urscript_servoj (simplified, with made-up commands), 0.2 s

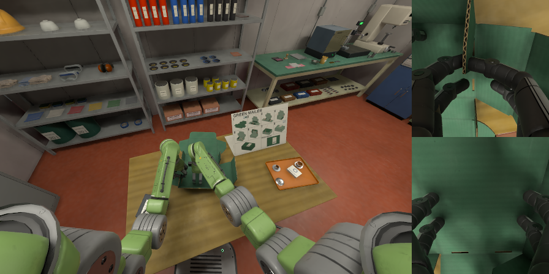R joints -31 9 46 31 149 103 -1, 495 59 17, 0 3 -100, -100 0 0, 103, tips 19 -59 146, 18 61 146, -18 59 147, -18 -59 147. L joints -4 -7 35 79 51 -135 -36, 473 170 63, 1 -1 -100, 0 100 -1, 0, tips 19 -9 135, 18 -22 146, -18 -22 147, -18 22 147. Torso joints 794. Base. Camera 107 1 818, 66 1 -75, 2 -100 0
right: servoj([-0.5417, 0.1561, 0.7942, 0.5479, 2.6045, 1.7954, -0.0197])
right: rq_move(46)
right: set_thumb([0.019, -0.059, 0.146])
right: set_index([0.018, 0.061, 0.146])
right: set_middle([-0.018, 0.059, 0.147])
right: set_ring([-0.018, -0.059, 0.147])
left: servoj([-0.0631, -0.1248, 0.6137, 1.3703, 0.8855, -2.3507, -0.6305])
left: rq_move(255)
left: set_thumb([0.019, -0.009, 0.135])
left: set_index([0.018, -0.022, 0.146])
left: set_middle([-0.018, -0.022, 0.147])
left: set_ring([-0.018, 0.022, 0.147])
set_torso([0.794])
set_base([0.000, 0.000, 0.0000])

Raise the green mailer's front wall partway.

right: servoj([-0.5384, 0.1510, 0.7644, 0.5533, 2.6320, 1.7493, -0.0020])
right: rq_move(77)
right: set_thumb([0.019, -0.054, 0.147])
right: set_index([0.018, 0.044, 0.148])
right: set_middle([-0.018, 0.059, 0.146])
right: set_ring([-0.018, -0.058, 0.147])
left: servoj([-0.0655, -0.1276, 0.6235, 1.3658, 0.8927, -2.3677, -0.6171])
left: set_thumb([0.019, -0.008, 0.135])
left: set_index([0.018, -0.022, 0.147])
left: set_middle([-0.018, -0.022, 0.146])
left: set_ring([-0.018, 0.022, 0.146])
set_torso([0.793])
set_base([0.000, 0.000, 0.0002])
